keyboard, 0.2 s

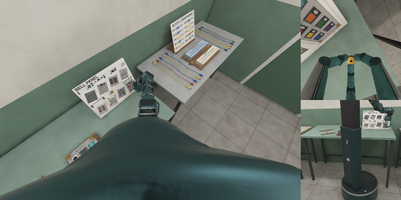R -84 797 494, 0 100 -1, 93 0 -36, 17, tips 0 -16 151, 15 8 152, -15 9 151. Base. Head -7 62. Camera 1707, 0 88 47, 100 0 0

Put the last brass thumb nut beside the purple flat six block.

> a11 r19 s11 i1 q17 l1 z6 index 0 0 -1
